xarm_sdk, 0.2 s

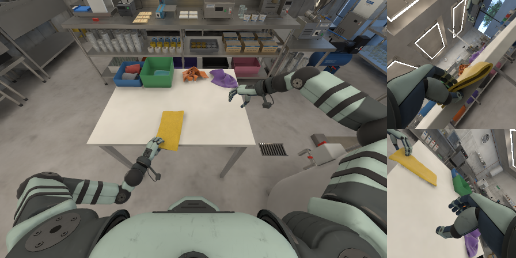R 579 -208 964, 9 15 -98, 52 84 18, 50, tips 13 8 104, 18 70 105, 3 71 105, -11 71 102. L 434 166 811, 70 -27 -66, -62 23 -75, 19, tips 13 -21 105, 18 -53 105, 4 -53 105, -11 -53 102. Base. Head 0 56. Camera 125 0 1412, 56 0 -83, 0 -100 0
right.set_servo_cartesian([579.0, -207.9, 964.0, 169.8, 0.0, 148.3])
right.set_gripper_position(530)
right.move_thumb(12.9, 7.6, 104.3)
right.move_index(17.6, 70.3, 105.2)
right.move_middle(3.1, 70.6, 105.2)
right.move_ring(-10.6, 70.9, 102.3)
left.set_servo_cartesian([434.3, 166.4, 811.3, -131.6, -0.3, -110.5])
left.set_gripper_position(202)
left.move_thumb(13.2, -21.0, 104.8)
left.move_index(17.7, -52.9, 105.4)
left.move_middle(3.6, -52.6, 105.3)
left.move_ring(-10.6, -52.6, 102.5)
base.move(0.0, 0.0, 0.0)
head.move(0.0, 56.0)

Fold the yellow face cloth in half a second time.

right.set_servo_cartesian([579.0, -207.9, 964.1, 169.9, -0.1, 148.2])
right.move_thumb(12.8, 7.0, 104.1)
right.move_index(17.1, 71.2, 104.7)
right.move_middle(3.9, 71.0, 105.2)
right.move_ring(-10.3, 71.1, 101.8)
left.set_servo_cartesian([432.2, 167.5, 811.8, -131.6, -0.3, -110.5])
left.set_gripper_position(100)
left.move_thumb(12.6, -27.0, 104.8)
left.move_index(17.7, -47.9, 105.4)
left.move_middle(3.6, -47.6, 105.3)
left.move_ring(-10.6, -46.6, 102.5)
base.move(0.3, 0.1, 0.0)
